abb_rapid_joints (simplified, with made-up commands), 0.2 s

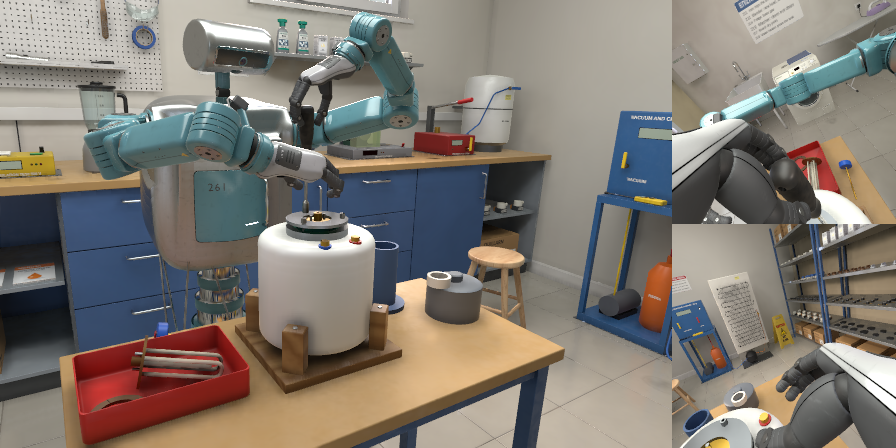R joints 98 15 -70 43 132 -75 -1, 596 -4 1091, -58 58 -57, 71 71 0, 46, tips 15 16 124, 21 77 126, 4 77 125. L joints 116 35 -67 91 126 -83 -4, 429 71 1200, -22 -11 -97, -23 97 -6, 40, tips 15 -19 124, 22 -74 125, 4 -74 125. Torso joints 245. Base. Camera 1330 -410 1243, -82 51 -26, 52 85 3
T_ROB_R: MoveAbsJ [98.3,15.2,-70.3,43.4,131.9,-74.8,-1.2], v10, fine, tool0;
T_ROB_R: g_MoveTo 45.6;
T_ROB_R: Set_thumb [15.1,16.4,124.4];
T_ROB_R: Set_index [21.1,77.1,125.8];
T_ROB_R: Set_middle [3.7,76.9,125.3];
T_ROB_L: MoveAbsJ [116.3,35.3,-66.5,91.3,125.7,-83.4,-4.3], v10, fine, tool0;
T_ROB_L: g_MoveTo 40.1;
T_ROB_L: Set_thumb [15.0,-19.1,124.3];
T_ROB_L: Set_index [21.6,-74.2,125.2];
T_ROB_L: Set_middle [4.2,-74.3,125.5];
Set_torso [245.5];
Set_base [0.0,0.0,0.0];

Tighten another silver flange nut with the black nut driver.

T_ROB_R: MoveAbsJ [98.4,15.1,-70.3,43.3,131.9,-74.9,-1.2], v10, fine, tool0;
T_ROB_R: g_MoveTo 45.9;
T_ROB_R: Set_thumb [15.2,15.9,124.3];
T_ROB_L: MoveAbsJ [117.4,42.1,-70.6,97.7,125.3,-74.0,18.5], v150, fine, tool0;
T_ROB_L: g_MoveTo 40.4;
T_ROB_L: Set_thumb [15.0,-19.2,124.3];
T_ROB_L: Set_index [21.5,-74.2,125.1];
T_ROB_L: Set_middle [4.2,-74.8,125.4];
